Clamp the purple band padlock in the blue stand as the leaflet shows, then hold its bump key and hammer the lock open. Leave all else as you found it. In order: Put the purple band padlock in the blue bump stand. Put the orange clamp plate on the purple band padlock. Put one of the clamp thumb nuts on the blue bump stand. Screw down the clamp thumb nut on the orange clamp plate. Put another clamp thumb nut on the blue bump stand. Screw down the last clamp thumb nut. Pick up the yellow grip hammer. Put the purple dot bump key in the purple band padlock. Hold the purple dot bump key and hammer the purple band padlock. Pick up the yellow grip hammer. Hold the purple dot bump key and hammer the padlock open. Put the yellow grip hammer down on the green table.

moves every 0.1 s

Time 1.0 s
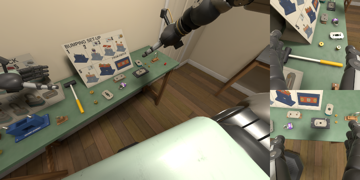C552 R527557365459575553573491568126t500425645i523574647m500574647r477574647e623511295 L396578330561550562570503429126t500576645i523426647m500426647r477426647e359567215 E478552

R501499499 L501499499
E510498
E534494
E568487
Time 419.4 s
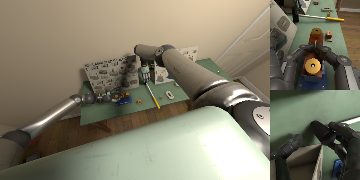C558 R525670388511597478530476408064t500464645i523535646m500546647r477534647e537567337 L473661337589534529530504405000t500509644i523423645m500494646r477423645e381601251 E484558

hold
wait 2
R501490497501500500500
R502482496
R504482494504499502500
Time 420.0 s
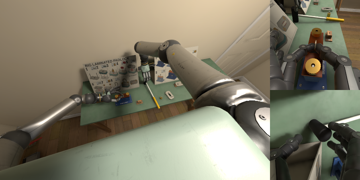C558 R525666388511597479531477408064t500464645i523534646m500546647r477534647e541563339 L473661337589534529530504405000t500509644i523423645m500494646r477423645e381601251 E484558

R504487492507498504500m500499500e551482508
R504489493511498505500m500498500e558487504
R504492492512498506500e554488499
R503494491511498506500m500497500e544492497 Lt500491496i500499500m500518491
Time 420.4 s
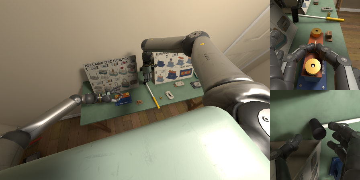C558 R526663385504600495535494406062t500464645i523534646m500544647r477534647e565556341 L473661337589534529530504405000t500508644i523423645m500494646r477423645e381601251 E484558

R502495492510498505500m500497500 Lt500489495m500521488r500499500
R502497493509498504500m500497500 Lt500491496m500518490r500500501
R502497494507498504500m500497500 Lt500489495m500521488r500500501
R502497495505499503500m500497500 Lt500492497i500501500m500517492r500501500
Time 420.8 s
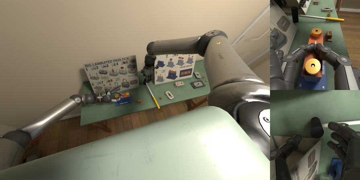C558 R527662384498600508537508408059t500464645i523534646m500541647r477534647e579554338 L473661337589534529530504405000t500508644i523422645m500494646r477422646e381601251 E484558

R502498496504499502500m500497500 Lr500499499
R501498497503499502500m500497500 Lt500490496m500520490
R500499498501500501500m500497500 Lt500488494i500499500m500523487r500499500
Rm500496500 Lt500486493m500526484
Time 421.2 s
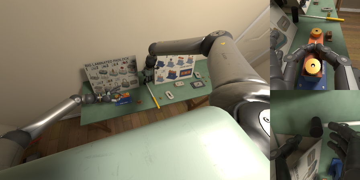C558 R527662383496599511538512408056t500464645i523534646m500538647r477534647e583553337 L473661337589534529530504405000t500508644i523422645m500495646r477421645e381601251 E484558

Lt500484492m500529482r500501500
Rm500497500 Lt500488494i500501500m500523487
Lt500493497i500502500m500516492
Lt500490496i500501500m500519490
R500500500 Lt500488494i500499500m500523487
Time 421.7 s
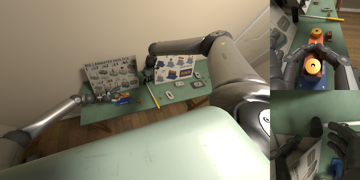C558 R527662383496599511537511408053t500464645i523534646m500535647r477534647e583553337 L473661337589534529530504405000t500509644i523424645m500495646r477423645e381601251 E484558

R500500501 Lt500486493m500526485
Lt500483492m500529482
Lt500485493m500526484
Lt500488494i500501500m500523487r500501500
Ri500501500r500501500 Lt500486493m500526485
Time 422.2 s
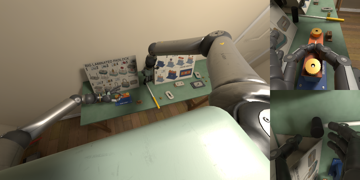C558 R527662384496599511537511408052t500464645i523534646m500535647r477534647e583554338 L473661337589534529530504405000t500508644i523423645m500495646r477423645e381601251 E484558

Rt500493502i500509501m500506501r500512502
Rt500480504i500532502m500520503r500530502 Lr500499500
Rt500470502i500552492m500530501r500548494 Li500499500
Rt500467498i500547488m500528499r500547486
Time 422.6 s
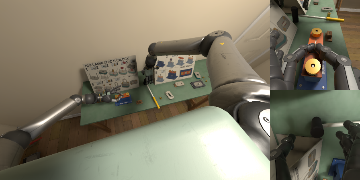C558 R527662384496599511537511408097t500443649i523574646m500558649r477572647e583554338 L473661337589534529530504405000t500508644i523422645m500495646r477422645e381601251 E484558

Rt500478497i500531486m500521497r500538482
Rt500487497i500516490r500520488
Rt500493498i500511492r500511491
Rt500496498
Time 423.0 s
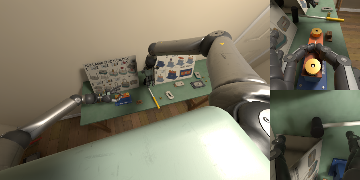C558 R527662384496599511537511408126t500425645i523599632m500573647r477599633e583554338 L473661337589534529530504405000t500508644i523422645m500495646r477422645e381601251 E484558

Rt500501499i500505496m500499499 Lt500485492m500527483
Rt500505500m500495500 Lt500483491m500530480
Rt500508500m500492500 Lt500485492m500528483
Rt500510500i500501499m500490500 Lt500491496i500502500m500519490r500502501
Rt500510500m500490500 Lt500492496i500501500m500518490r500501500
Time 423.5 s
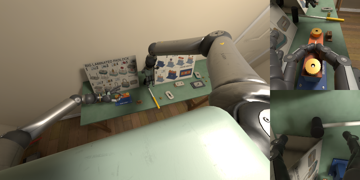C558 R527662384496599511537511408113t500433645i523602629m500564647r477598633e583554338 L473661337589534529530504405000t500508644i523423646m500495646r477423645e381601251 E484558

Rt500508500m500490500 Lt500489495m500521488
Rt500507500m500490500 Lt500487494m500525486r500499500
Rt500506500m500489500 Lt500489495m500522488r500499500
Rt500506499m500489499 Lt500487494m500524486
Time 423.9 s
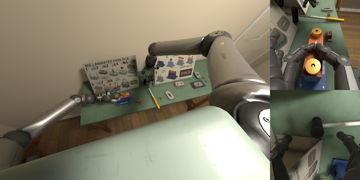C558 R527662384496599511537511408092t500442646i523602629m500552647r477598633e583554338 L473661337589534529530504405000t500508644i523424645m500495646r477422645e381601251 E484558

Rt500507499m500489499 Lt500485492i500499500m500527483
Rt500508499m500489500 Lt500483491m500530481
Rt500508500m500489501 Lt500484492m500528483
Rt500509500m500488500 Lt500491496i500502501m500519490r500502501
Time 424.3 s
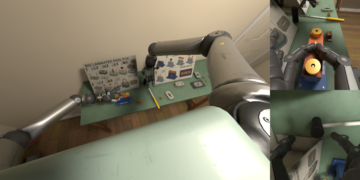C558 R527662384496599511538511408070t500450645i523602629m500538647r477598633e583554337 L473661337589534529530504405000t500508644i523422645m500495646r477423645e381601251 E484558

Rt500509500m500495500 Li500501500m500518490r500501500
Rt500509500m500495500 Lt500489495m500521488
Rt500509500 Lt500487494i500499499m500525486r500499499
Rt500510500 Lt500485492m500527483
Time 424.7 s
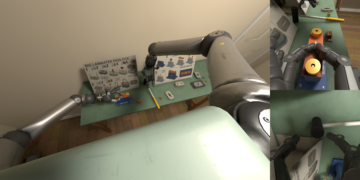C558 R527662384496599511537511408053t500460645i523602629m500531647r477598633e583554337 L473661337589534529530504405000t500508644i523423645m500495646r477424645e381601251 E484558

Rt500502500m500495499 Lt500483491m500530480
Rt500509498i500496503m500484496r500502498 Lt500481490m500533478
Rt500502500i500501500m500501500r500505496 Lt500487493i500500501m500525485r500500501
Rt500502500i500501499m500502501 Lt500493497i500502501m500516492r500501501
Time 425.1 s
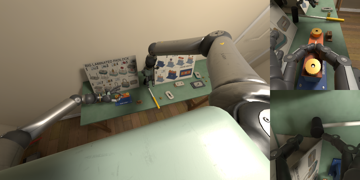C558 R527662384496599511537511408037t500467644i523601630m500522645r477598634e583554337 L473661337589534529530504405000t500508644i523422645m500495646r477422645e381601251 E484558

Rt500501501m500508502 Li500501501
Rt500502500 Lt500491496m500518490
Lt500489495i500499499m500521488r500499500
Lt500486494m500524486
Lt500484492m500527483
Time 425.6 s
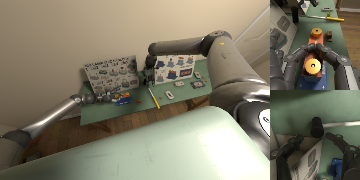C558 R527662384496599511537511408043t500468645i523602629m500529647r477602630e583554337 L473661337589534529530504405000t500508644i523423645m500495646r477422646e381601251 E484558

Lt500483491m500530481
R501500498 Lt500484492m500529482r500500499
R501505498 Lt500490496i500501501m500521489
R501510498 Lt500493497m500516492r500501500
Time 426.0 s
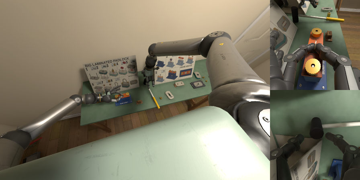C558 R527664383496599511537511408043t500468645i523602629m500529647r477602630e583554338 L473661337589534529530504405000t500508644i523423645m500495647r477423645e381601251 E484558

R501512498 Lt500492496m500518490
R501512498501500499500 Lt500489495i500499500m500522488
R501511498 Lt500486493m500525485
R500508498 Lt500484492m500527483r500499500
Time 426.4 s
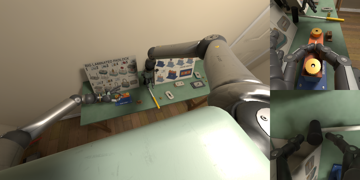C558 R527669383497599511538512408043t500468645i523602629m500529647r477602630e581557338 L473661337589534529530504405000t500508644i523422645m500495646r477423645e381601251 E484558

Lt500482491m500530481
Lt500489495i500501500m500522488r500501500
R501499499 Lt500493497m500516492
Lt500492496m500518490r500501500
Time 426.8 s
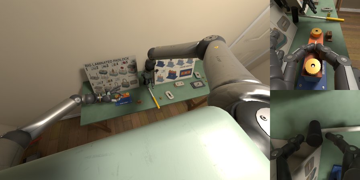C558 R527670383497599512538512408043t500468645i523602629m500529647r477602630e581558338 L473661337589534529530504405000t500509644i523423646m500495647r477424646e381601251 E484558

Rt500502500m500498500 Lt500488494m500523486r500499500
Rt500505500m500495500 Lt500485493m500526484
Rm500495500 Lt500487494m500523487
Rt500505500m500495500 Lt500490495m500519489r500501500
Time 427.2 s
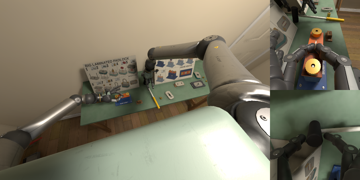C558 R527670383497599511538512408035t500472645i523602629m500525647r477602630e581558338 L473661337589534529530504405000t500508644i523423645m500495646r477423645e381601251 E484558

Rt500505500m500495500 Lt500488494m500523487
Rt500505500m500495500 Lt500490495m500520489
Rt500499500m500495500 Lt500492497m500516492
Rt500503499i500500501m500494498 Lr500499500
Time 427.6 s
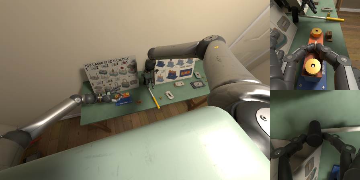C558 R527670383497599511538512408030t500474645i523603629m500522647r477602630e581558338 L473661337589534529530504405000t500509644i523423645m500495646r477424645e381601251 E484558

Rt500509497i500497503m500486495r500498502 Lt500490495m500520489
Rt500515495i500494505m500479491r500495504 Lt500487494i500499500m500523487
Rt500516495i500494505m500479491r500492506 Lt500485492m500526484
Ri500494505m500479491r500493505 Lt500492496i500501500m500517491r500501500
